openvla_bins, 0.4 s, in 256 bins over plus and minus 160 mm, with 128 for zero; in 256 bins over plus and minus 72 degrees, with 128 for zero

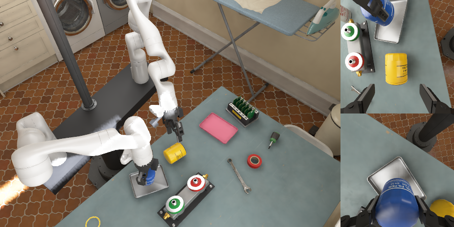R -97 247 1143, 4 61 79, 25 -77 58, 67. L 18 96 1222, 17 87 47, -48 -34 80, 85. Camera 1960, -4 -60 -80

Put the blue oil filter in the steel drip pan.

128 139 144 126 137 121 172 134 153 141 127 126 127 255
